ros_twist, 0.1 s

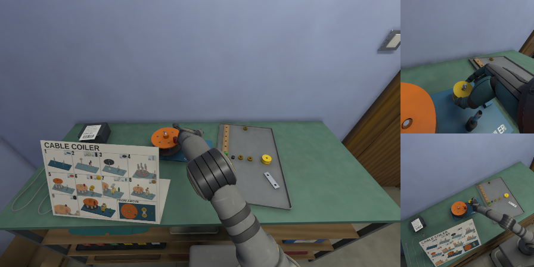R 645 182 79, 45 31 -84, 58 -82 1, 25, tips 12 14 105, 13 64 105, 5 38 53. Base. Camera 23 158 675, 74 -1 -68, -2 -100 0

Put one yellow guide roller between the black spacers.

twist: {linear: {x: 0.000, y: 0.000, z: -0.017}, angular: {x: 0.00, y: 0.00, z: 0.00}}
gripper: {position: 0.010}
thumb: {thumb_x: 0.000, thumb_y: 0.000, thumb_z: 0.000}
index: {index_x: 0.000, index_y: 0.000, index_z: 0.000}
middle: {middle_x: 0.000, middle_y: 0.000, middle_z: 0.000}
cmd_vel: {linear: {x: 0.000, y: 0.000}, angular: {z: 0.00}}
